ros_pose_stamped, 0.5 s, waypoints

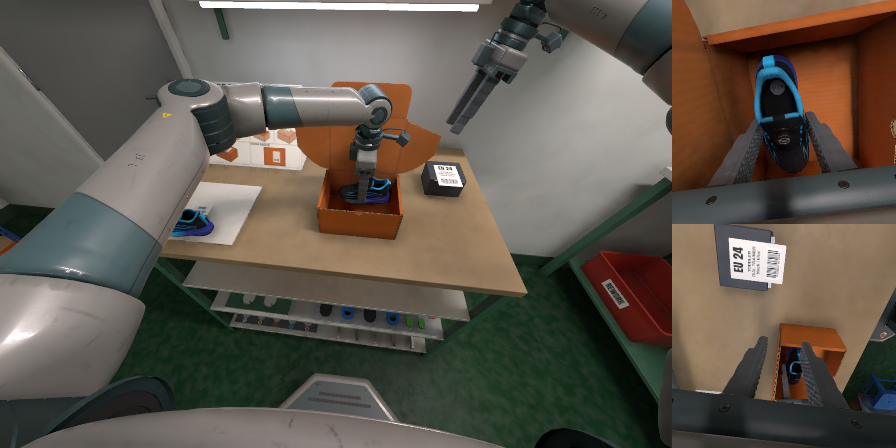R 737 -242 280, -3 26 -97, -100 4 4, 44. L 683 -22 87, 10 0 -99, -99 2 -10, 58. Base. Head 6 49. Camera 136 6 547, 65 7 -75, 10 -100 0
right_pose: {position: {x: 0.7375, y: -0.2416, z: 0.2796}, orientation: {x: -0.683, y: 0.718, z: 0.104, w: 0.081}}
right_gripper: {position: 0.0440}
left_pose: {position: {x: 0.6828, y: -0.0220, z: 0.0866}, orientation: {x: -0.698, y: 0.714, z: -0.036, w: 0.035}}
left_gripper: {position: 0.0576}
base: {forward: 0.0000, left: 0.0000, turn_left: 0.000}
head: {pan: 0.098, tilt: 0.850}

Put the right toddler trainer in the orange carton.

right_pose: {position: {x: 0.7369, y: -0.2413, z: 0.2804}, orientation: {x: -0.684, y: 0.718, z: 0.104, w: 0.081}}
left_pose: {position: {x: 0.6824, y: -0.0258, z: 0.0400}, orientation: {x: -0.698, y: 0.714, z: -0.037, w: 0.039}}
left_gripper: {position: 0.0696}
base: {forward: 0.0000, left: 0.0001, turn_left: 0.000}
